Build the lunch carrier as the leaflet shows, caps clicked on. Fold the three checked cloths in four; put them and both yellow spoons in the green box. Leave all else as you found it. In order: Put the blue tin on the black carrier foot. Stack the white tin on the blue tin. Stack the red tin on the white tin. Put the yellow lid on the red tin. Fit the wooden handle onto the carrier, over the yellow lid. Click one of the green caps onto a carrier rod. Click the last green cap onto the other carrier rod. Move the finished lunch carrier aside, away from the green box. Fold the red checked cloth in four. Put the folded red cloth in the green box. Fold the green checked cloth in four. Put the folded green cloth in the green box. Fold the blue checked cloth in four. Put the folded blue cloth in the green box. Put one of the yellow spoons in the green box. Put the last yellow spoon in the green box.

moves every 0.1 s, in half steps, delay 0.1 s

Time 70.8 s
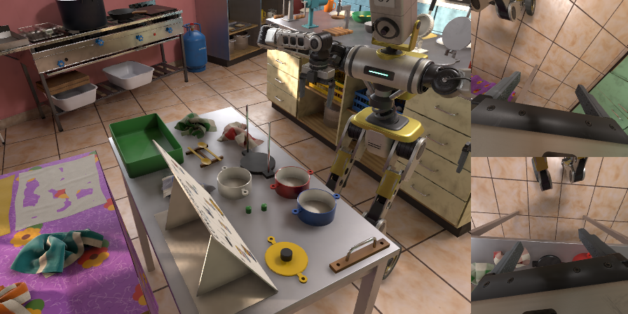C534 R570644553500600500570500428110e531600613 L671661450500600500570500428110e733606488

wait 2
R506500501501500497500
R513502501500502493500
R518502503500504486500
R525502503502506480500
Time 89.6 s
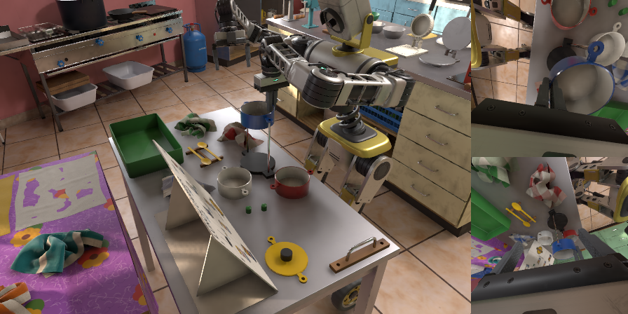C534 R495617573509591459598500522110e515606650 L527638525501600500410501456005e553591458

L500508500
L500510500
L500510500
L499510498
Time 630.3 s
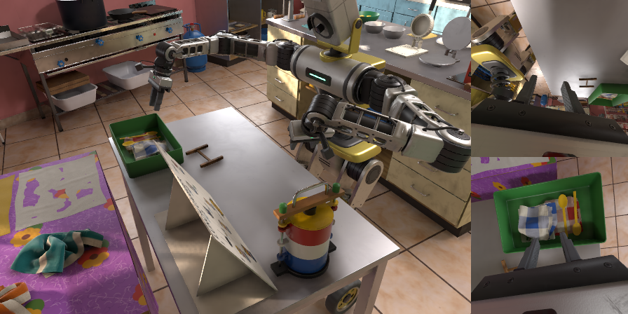C534 R417648559468593480446500584041e484607621 L545641470493581558401500488051e616611415

R556484491502484496509 L504496502500500500509
R566482489502480496500 L504494502
R570480487502480496508 L503494501500500500509
R570482487504480495500 L503496501
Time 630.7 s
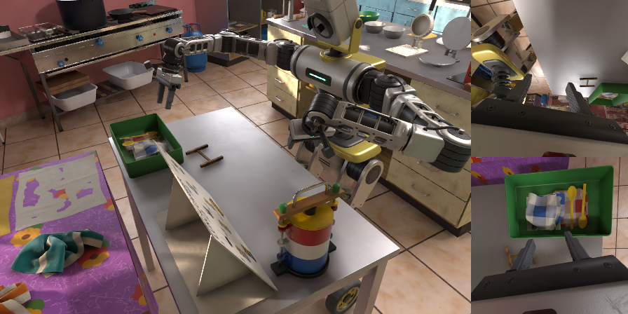C534 R428645557472594478438500578059e487607625 L546640471493581558401500488068e616611415

R571482489504480495510 L501496502500500500508
R571484489504480495500 L501494502
R568488488506478494510 L503494501500500500508
R567492486506478494500 L503496501
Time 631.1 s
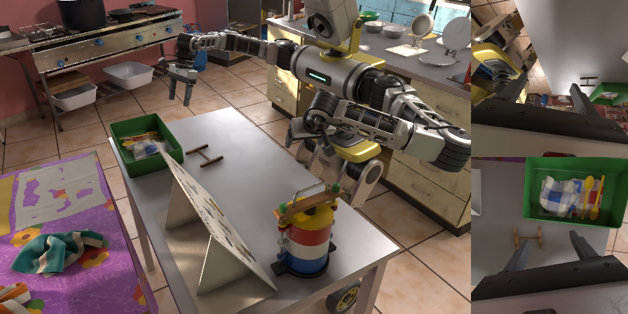C534 R444641554478595477426499568077e489606628 L546639471493581558401500488085e616611415

R567494486506476494511 L503496501500500500507
R566494489506476494500 L504496502
R565494488505476497509 L504496502500500500507
R562496490505478497500
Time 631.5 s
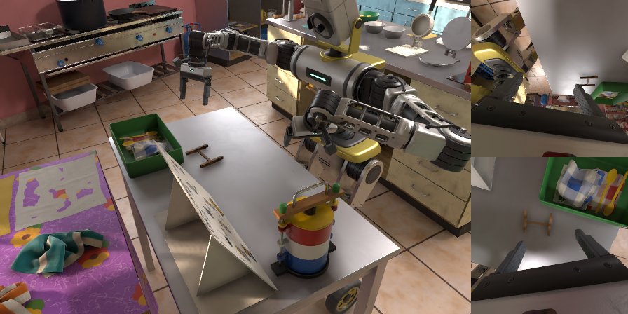C534 R459640551486597478416500554098e489605629 L547638471493581558401500488100e617610415

R556496491505480497503 L503496501500500500503
R542496492505484497500
R527498495502490496500
R512500497501496497500e501494502
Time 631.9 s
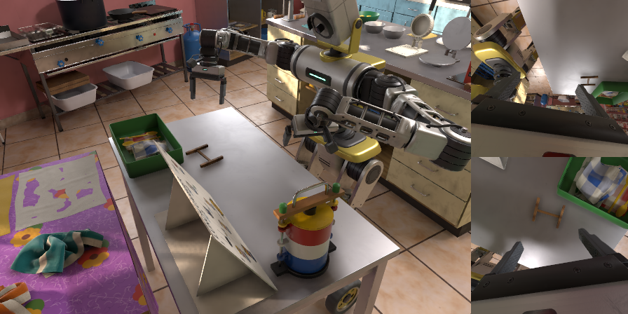C534 R470639549490598480409499540110e489605628 L548637472493581558401500488110e617610415

hold
hold
hold
hold
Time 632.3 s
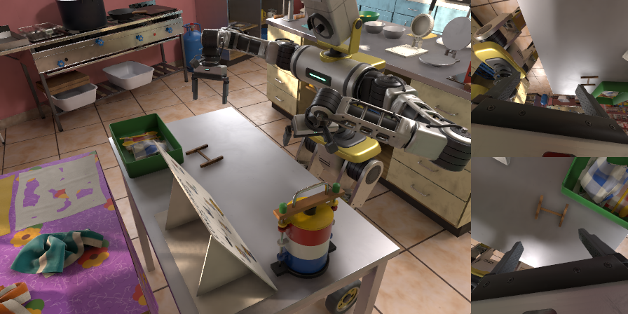C534 R472639548492598480408500539110e489604628 L548637472493581558401500488110e617610415

hold
hold
hold
hold
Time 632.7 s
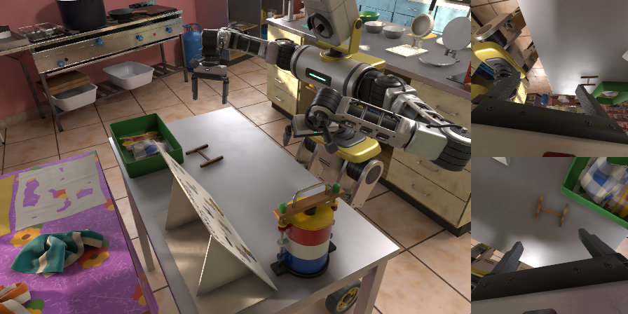C534 R472639548492598480408500539110e489604628 L547637472493581558401500488110e617610415

hold
hold
hold
hold
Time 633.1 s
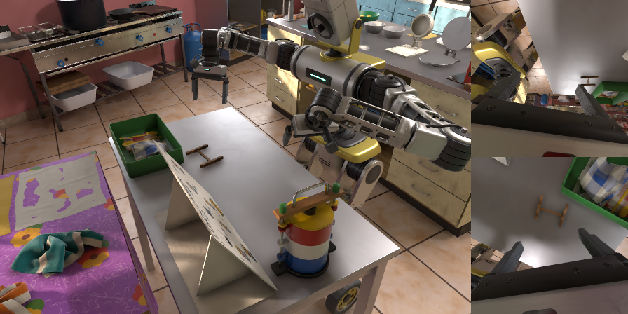C534 R472639548492598480408500539110e489604628 L547637472493581558401500488110e617610415

done
